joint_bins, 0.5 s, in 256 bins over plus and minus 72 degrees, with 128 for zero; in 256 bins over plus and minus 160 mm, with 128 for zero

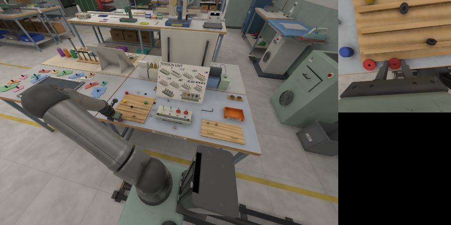R joints 9 50 -33 106 26 22 37, 457 -347 18, 0 -29 -96, -100 1 0, 36. Torso joints 509. Base. Camera -48 75 736, 16 -62 -77, -97 -25 0

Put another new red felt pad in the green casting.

134 117 127 134 125 132 121 67 128 128 128 128
